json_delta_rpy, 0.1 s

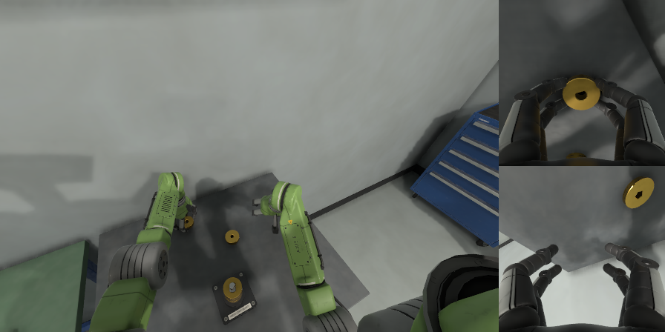R 538 -169 140, 47 3 -88, 15 98 12, 69, tips 18 -43 146, 18 43 146, -18 43 147, -18 -42 146. L 624 165 17, 1 0 -100, 89 -45 1, 39, tips 19 26 146, 18 -28 146, -18 -30 146, -18 28 146. Base. Camera 115 -16 790, 71 -14 -69, -19 -98 0

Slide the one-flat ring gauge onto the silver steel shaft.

{"right": {"grip": 0.56}, "left": {"position": {"x": -0.2, "y": -0.5, "z": 1.0}, "grip": 0.18}}
